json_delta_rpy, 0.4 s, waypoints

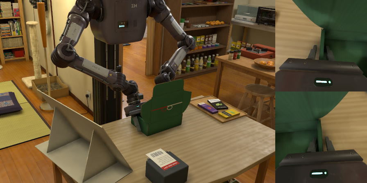R 457 -113 781, 59 0 -81, -2 -100 -1, 30. L 460 97 784, 60 0 -80, -1 -100 0, 30. Base. Camera 1417 -824 1494, -75 53 -40, 56 83 3

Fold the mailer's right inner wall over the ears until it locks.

{"right": {"position": {"x": -20.2, "y": -1.3, "z": 51.0}, "rotation": {"roll": -0.1, "pitch": 3.7, "yaw": 0.0}}, "left": {"position": {"x": -22.1, "y": 2.3, "z": 58.3}, "rotation": {"roll": -0.2, "pitch": 7.4, "yaw": -0.6}, "grip": 0.64}, "base": {"forward": 0.0, "left": -0.1, "turn_left": 0.0}}
